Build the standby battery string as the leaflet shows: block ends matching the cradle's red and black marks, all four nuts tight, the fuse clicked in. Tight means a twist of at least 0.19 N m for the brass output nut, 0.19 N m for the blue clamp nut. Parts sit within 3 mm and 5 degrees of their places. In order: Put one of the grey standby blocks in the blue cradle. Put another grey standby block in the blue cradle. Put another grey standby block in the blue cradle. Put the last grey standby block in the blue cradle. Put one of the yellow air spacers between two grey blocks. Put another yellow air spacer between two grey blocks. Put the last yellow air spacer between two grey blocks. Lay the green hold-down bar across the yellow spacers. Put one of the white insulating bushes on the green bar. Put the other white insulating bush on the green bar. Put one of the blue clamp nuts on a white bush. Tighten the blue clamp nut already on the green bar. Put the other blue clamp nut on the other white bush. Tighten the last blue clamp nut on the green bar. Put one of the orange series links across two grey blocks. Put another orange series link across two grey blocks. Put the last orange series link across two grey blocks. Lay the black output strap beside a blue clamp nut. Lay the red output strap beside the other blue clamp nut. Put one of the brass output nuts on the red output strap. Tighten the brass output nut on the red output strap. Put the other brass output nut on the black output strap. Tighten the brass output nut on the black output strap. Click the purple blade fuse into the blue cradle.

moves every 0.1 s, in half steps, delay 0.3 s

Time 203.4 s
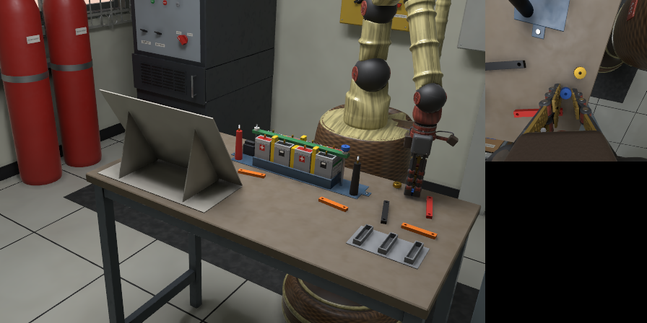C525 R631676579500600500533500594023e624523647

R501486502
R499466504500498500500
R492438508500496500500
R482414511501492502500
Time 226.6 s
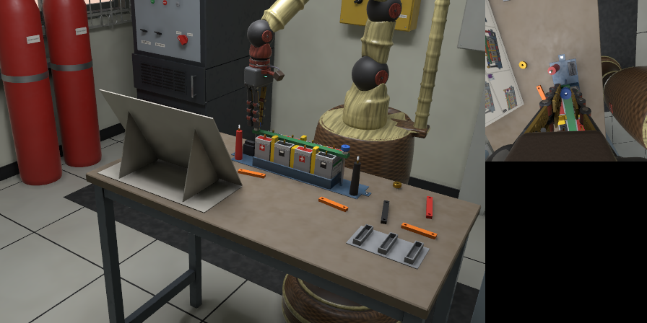C525 R515645634500600501580499560022e595514676

R504500501499610502500
R503500503499610502500
R503500503499608502512
R503500503501588502500
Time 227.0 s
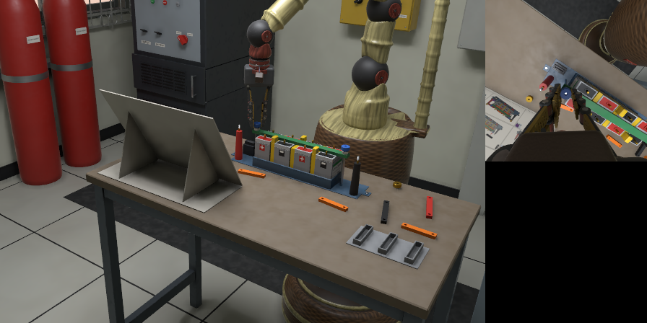C525 R515645634501600500598499481022e595514676

R503500503501562502500
R502500501501534502500
hold
hold
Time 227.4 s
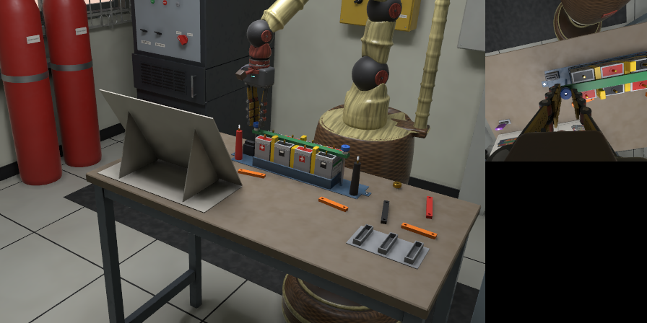C525 R515645634501600500566500425028e595514676

hold
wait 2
R503498503500478500500
R503498503500450500500
R502500501500422500500
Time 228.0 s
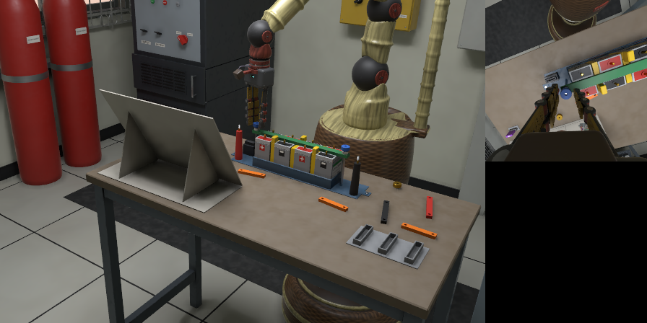C525 R515645634500600500562500422034e595514676

R502500501500400500500
R502500501500392500500
R502498501500390500500
R503498503500390500500
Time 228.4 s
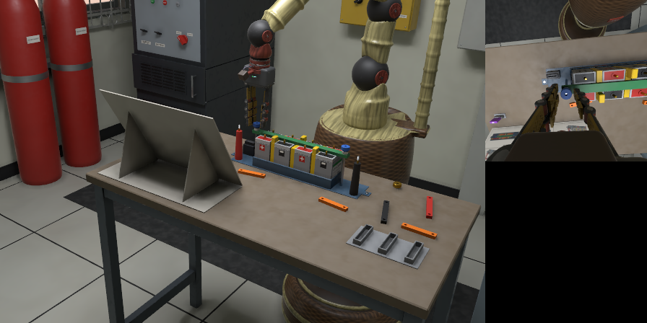C525 R515645634500600500590500456034e595514676

R503498503502390499500
R502498501502390499500
R502498501502390499500
R502498501500390500500
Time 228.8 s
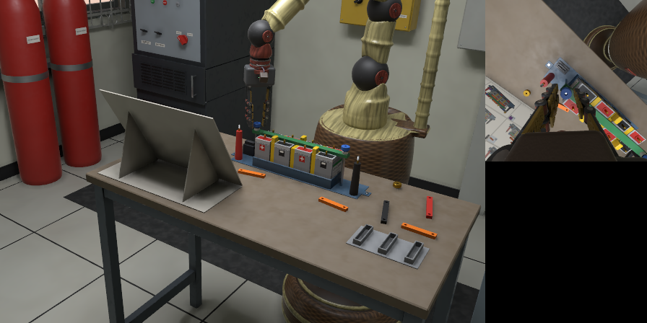C525 R515645635500600500593500537034e595514676

R504500501499388498500
R503500503502388499500
R502500501502390499500
R502498501502390499500
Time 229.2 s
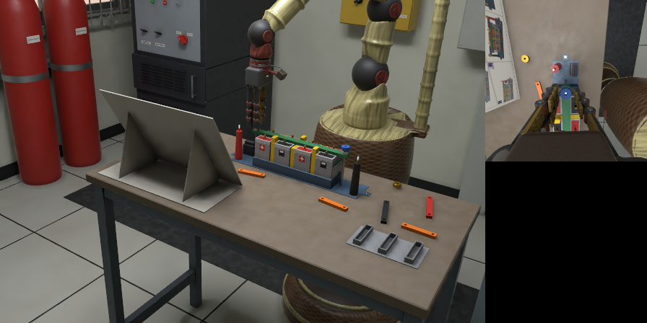C525 R515645634499600500535500594034e595514676

R502498501500390500500
R503500503500390500500
R503500503502390499500
R502500501502390499500
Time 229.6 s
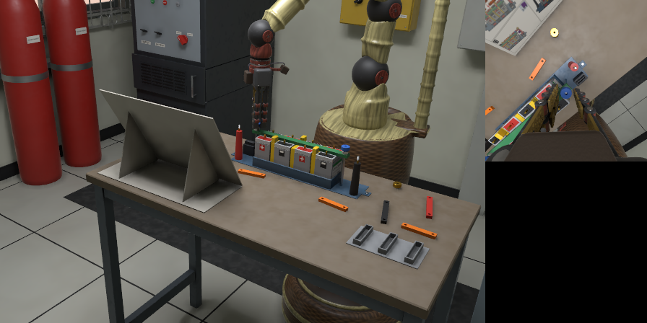C525 R515645634500600500454500589034e595514676

R502498499502390499500
R502498501502390499500
R503500503500390500500
R503500503499390498500
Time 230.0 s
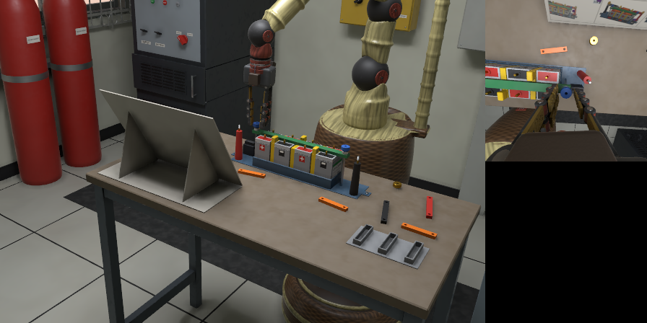C525 R515645634500600500403500526034e595514676

R502498501502390499500
R502498501502390499500
R504500501500390500500
R502500501500390500500
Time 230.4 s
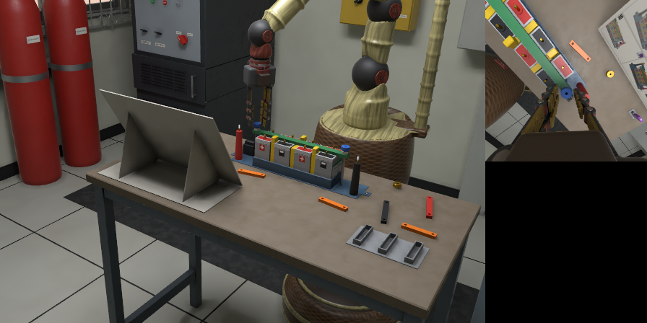C525 R515645635500600500416500446034e595514676

R503500503500392500479
R502498501500412500500
R502498501500442500500
R502500501500490500500
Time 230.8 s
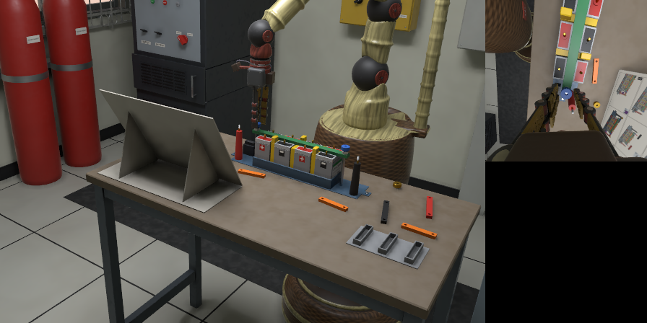C525 R515645634500600500483500401034e595514676

R505500503500536500500
R502500501500574500500
R502498501500600500500
R503498503499610502500
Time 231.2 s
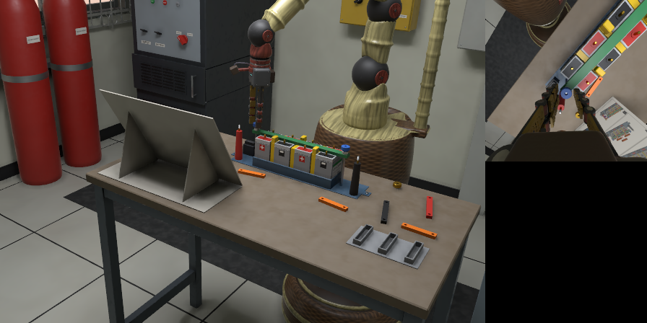C525 R515645634500600500511500401028e595514676

R504498505499612502500
R504498505498612501500
R504498505500612500500
R504498505500612500500
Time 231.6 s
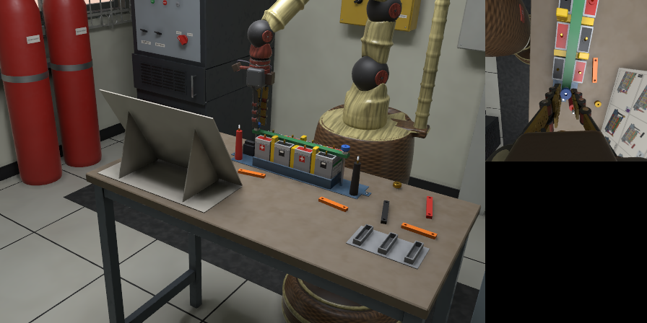C525 R515645634499600500442500419022e595514676

R504498505500612500500
R505498505499612502500
R505498505499612502500
R505498505500612500500
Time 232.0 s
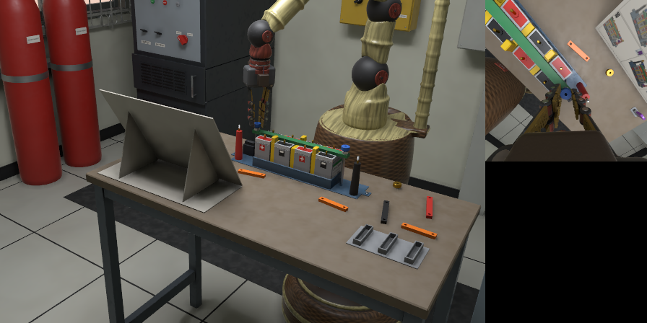C525 R515645634500600500401500489022e595514676

R505498505500612500500
R505498505500612500500
R505498503500612500500
R505498503498612501500
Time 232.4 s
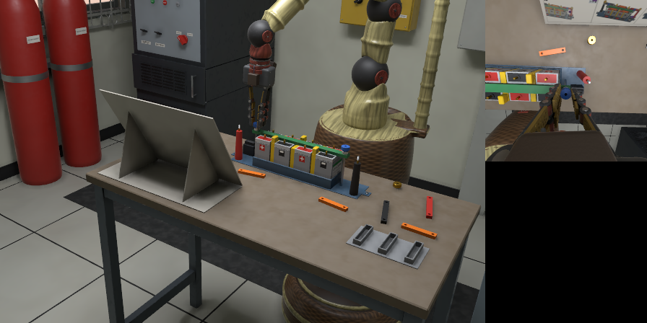C525 R514645634500600500425500566022e595514676

R505498503498612501500
R505498503498612501500
R505498503498612501500
R504498501498610501500
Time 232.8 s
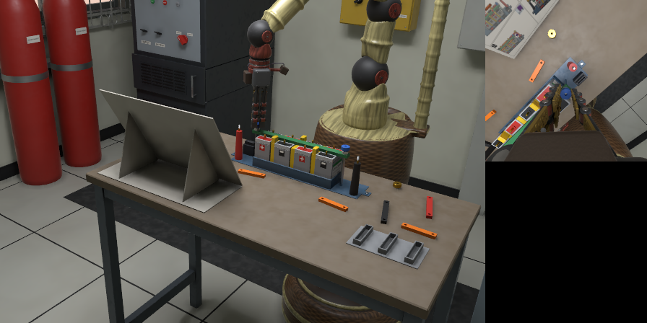C525 R514645634500600500499500600022e595514676

R504498501499610502500
R504498501499612502500
R504500501499612502500
R504500501497612503500
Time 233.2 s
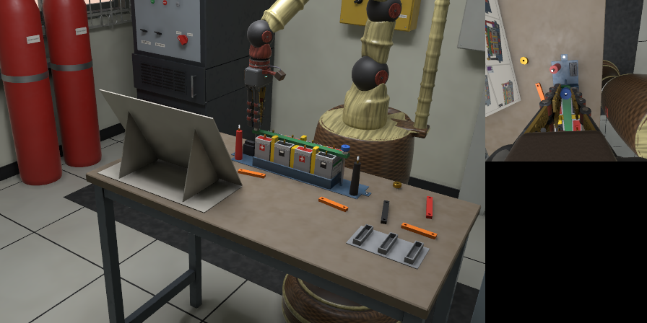C525 R515645634500600501573499568022e595514676

R502500501497612503500
R502500501499612502500
R502500501501606502512
R502498501501588502500
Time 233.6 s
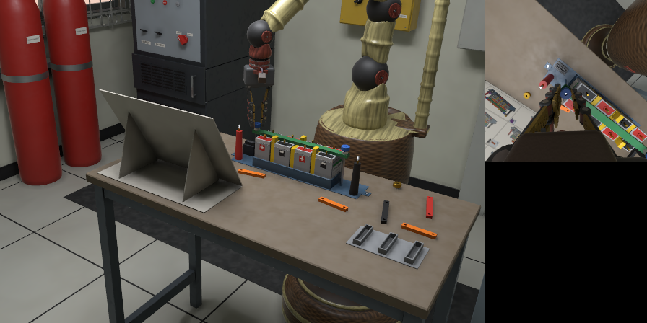C525 R515645634501600500600499491022e595514676

R502498501501564502500
R502498501501534502500
hold
R503500503
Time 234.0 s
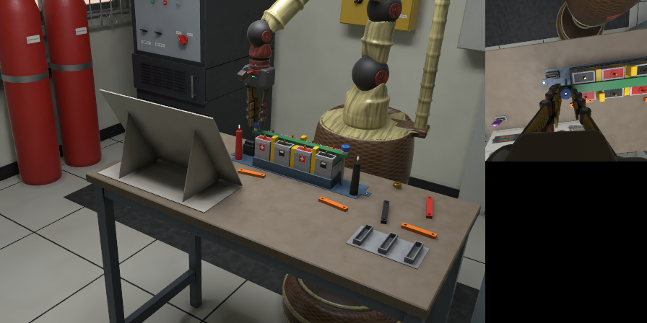C525 R515645634501600500569499428022e595514676

hold
hold
hold
R502498501500476500500
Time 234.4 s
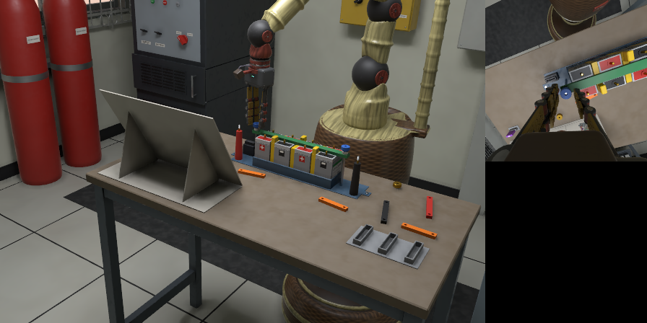C525 R515645634500600500562500422034e595514676

R502498501500448500500
R502500501500418500500
R502500501500396500500
R502500501500386500500
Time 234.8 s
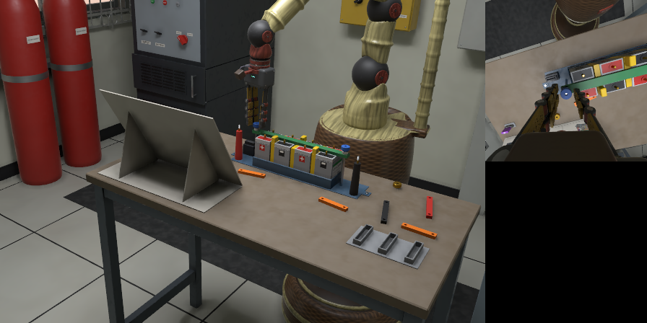C525 R515645634500600500576500435034e595514676

R502498501500384500500
R502498501502384499500
R502498501502386499500
R502500501502386499500
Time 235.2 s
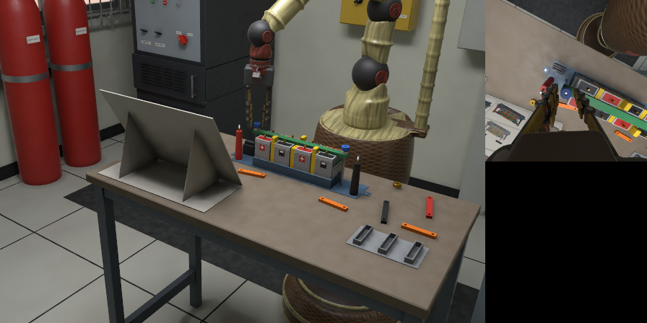C525 R515645634500600500599500511034e595514676

R503500503500384500500
R505500503500384500500
R503498503502384499500
R502498501502384499500
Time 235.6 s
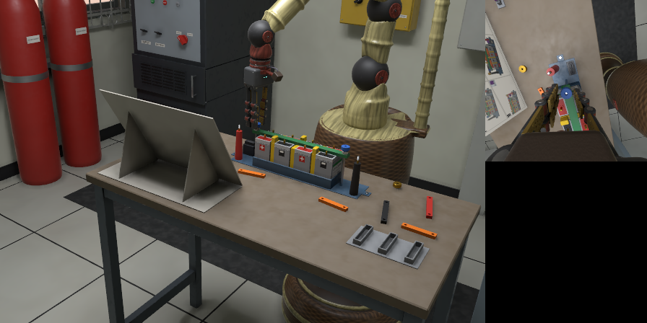C525 R515645634499600500555500583034e595514676

R502500499502384499500
R502500501502386499500
R503498503502386499500
R503498503500384500500
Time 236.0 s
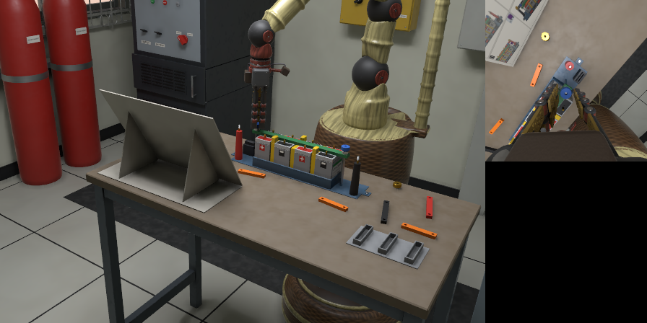C525 R515645634499600500472500596034e595514676

R502500501500384500500
R502500501502384499500
R502500501502384499500
R502498501502384499500
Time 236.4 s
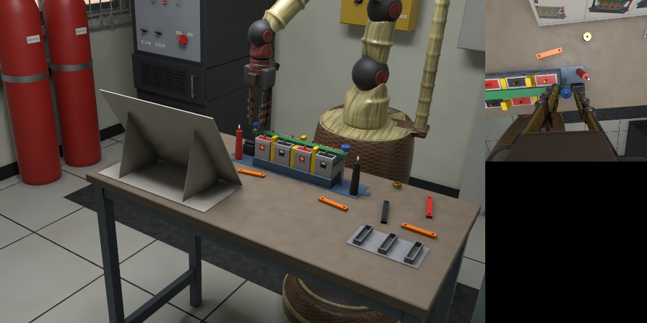C525 R515645634499600500408500540034e595514676

R502498501502390499466
R502500501500410500500
R502500501500434500500
R503500503500464500500
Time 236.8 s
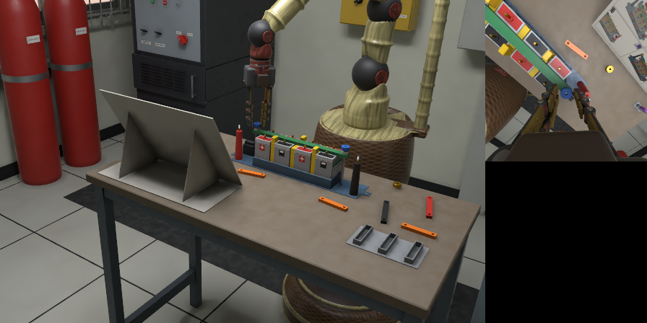C525 R515645634500600500410500457034e595514676

hold
hold
hold
hold
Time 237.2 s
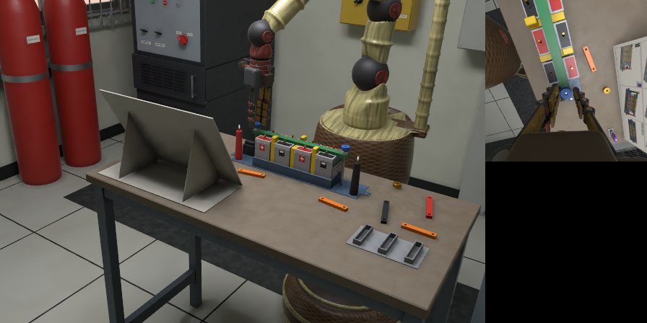C525 R515645634500600500428500431026e595514676

hold
R505498503500520500500
R505498503500544500500
R505498503500570500500
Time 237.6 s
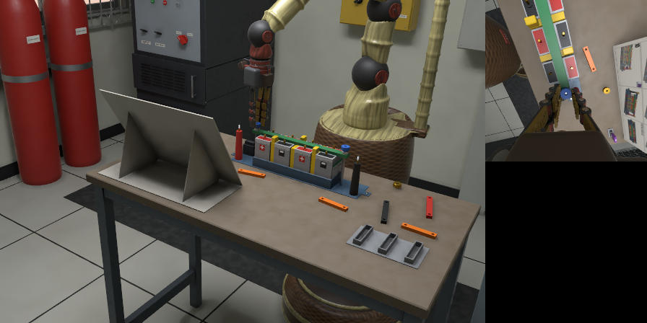C525 R515645634500600500428499431022e595514676

R505498503500590500500
R505498503500598500500
R505498503500600500500
R505498503498600501500
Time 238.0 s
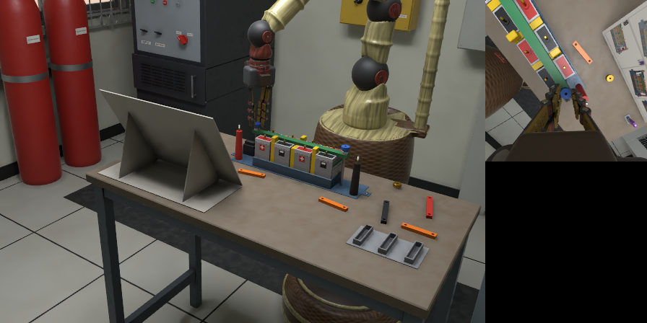C525 R515646634500600500404500473022e595514676

R505498503498600501500
R504498501501602502500
R504498501500602500500
R504498501498600501500
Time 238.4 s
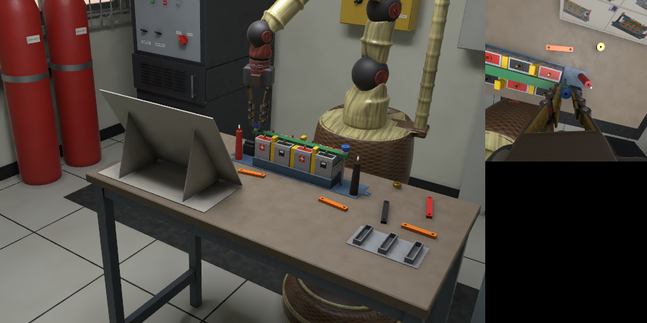C525 R515646634500600500411500545022e595514676

R504498501499600502500
R504498501499600502500
R504498501498600501500
R504498501498600501500
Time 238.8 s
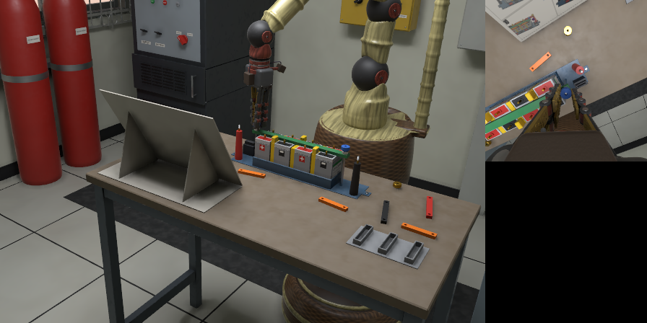C525 R515646634500600500466500594022e595514676

R504498501498600501500
R505498503498600501500
R505498503498598501500
R504498501500586500500
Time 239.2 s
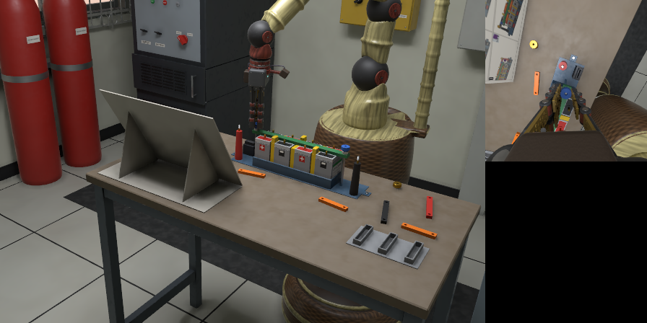C525 R515646634500600500539500592022e595514676

R504498501500572500500
R504498501498556501500
R504500501498540501500
R502500501500524500500
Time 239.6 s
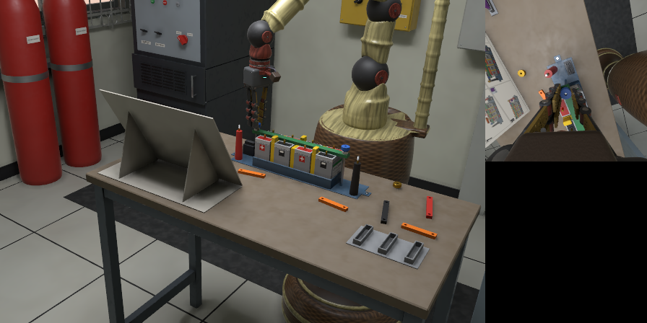C525 R515646634500600501586499552022e595514676

hold
hold
R503498503500502500513
hold
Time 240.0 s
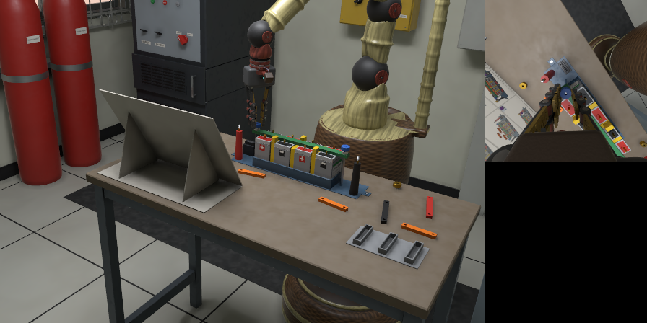C525 R515646634500600500594500535022e595514676

hold
hold
hold
hold
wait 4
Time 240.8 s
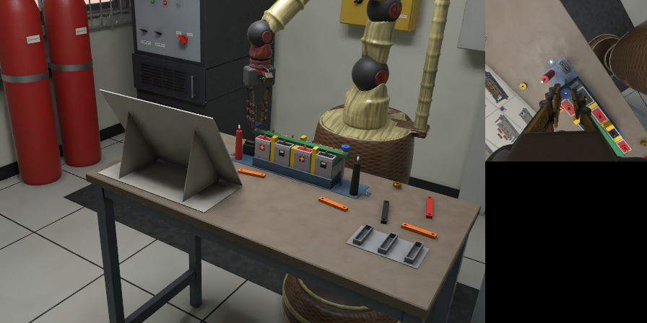C525 R515645634500600500594500535027e595514676

hold
hold
R504486499500498500500
R502474491500492500500
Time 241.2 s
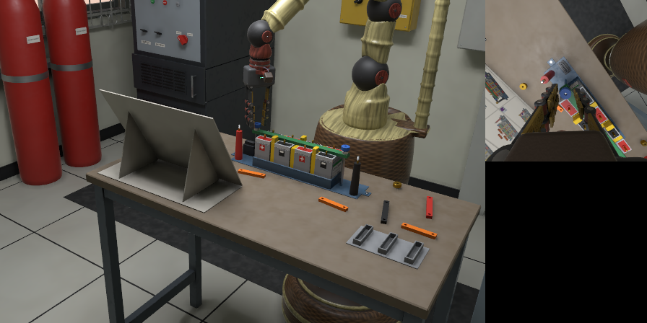C525 R515645634500600500594500534035e595514676

R497462466498472501500
R496462441500450500500
R492474424501426502500
R493498419500414500500
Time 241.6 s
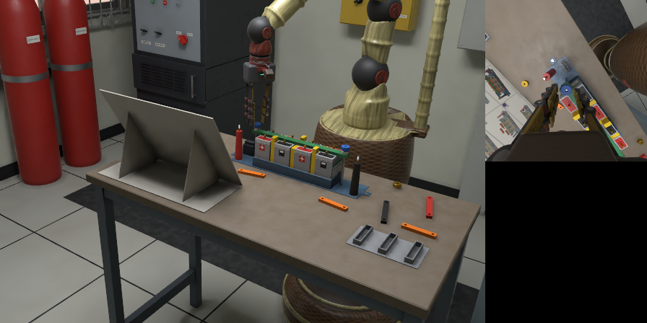C525 R515641631500600500590500543035e596514676

R494540423499422498500
R494578433500442500500
R496604454498468501500
R500610475
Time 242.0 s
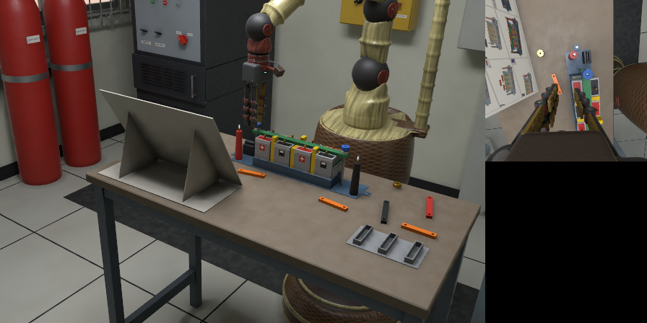C525 R512641614500600500553500585035e590516668

R504598491
R504578499
R503554503
R503532503498500501500
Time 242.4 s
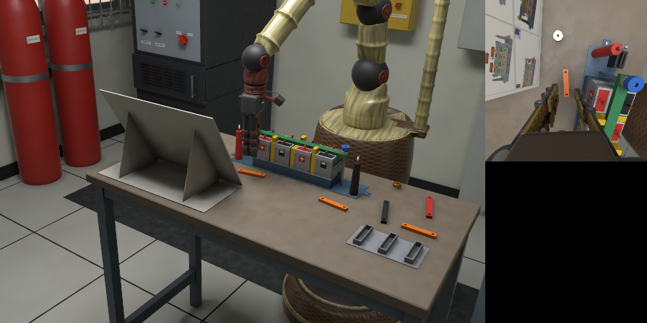C525 R511663606501600501540499592035e579524658

R505514503
R502504501
hold
hold
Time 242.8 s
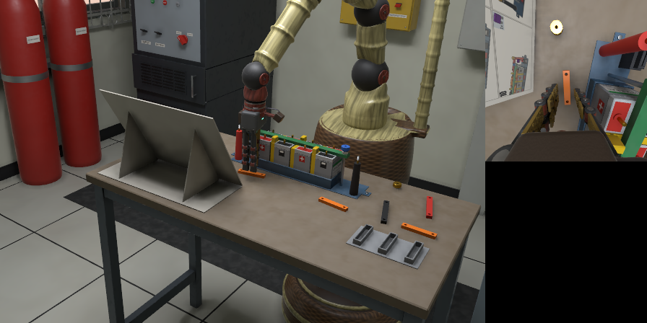C525 R511671606501600500540500592035e575527655

hold
R501508504501500502500
R500518506501500502465
R500522506
R499520502
